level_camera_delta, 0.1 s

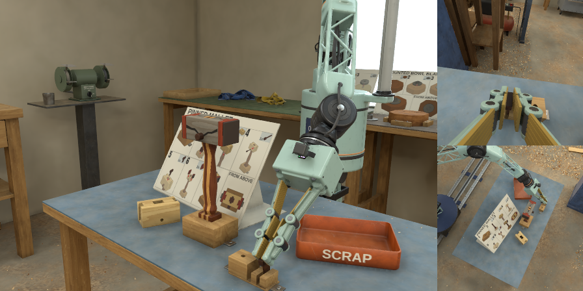R 96 392 738, -49 70 -52, -73 0 68, 11. Base. Camera 463, 0 23 97, 100 0 0

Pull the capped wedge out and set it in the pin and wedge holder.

R499505499500500500489 B500500500
